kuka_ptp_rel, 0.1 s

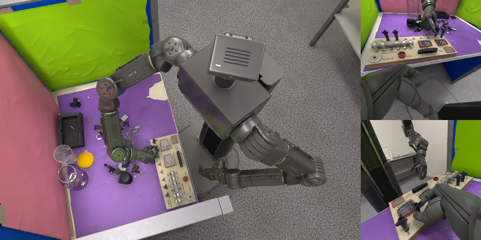R joints 58 26 -111 72 134 -69 -61, 283 -81 55, -75 -17 -64, -21 98 -2, 2, tips 13 28 104, 13 48 105, 5 37 56, -8 35 49, -18 34 45. L joints -48 41 -17 126 45 -42 19, 120 127 41, -48 -49 -73, -88 30 38, 81, tips 13 10 103, 18 -89 104, 3 -90 105, -11 -90 102, -24 -88 86. Torso joints 805. Base. Camera 457 249 1385, -25 -26 -93, -79 61 4

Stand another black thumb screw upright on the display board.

R: PTP_REL {A1 -0.30, A2 -0.38, A3 0.07, A4 -0.61, A5 -0.03, A6 -0.04, A7 -0.19}
R: GRIP(0.0)
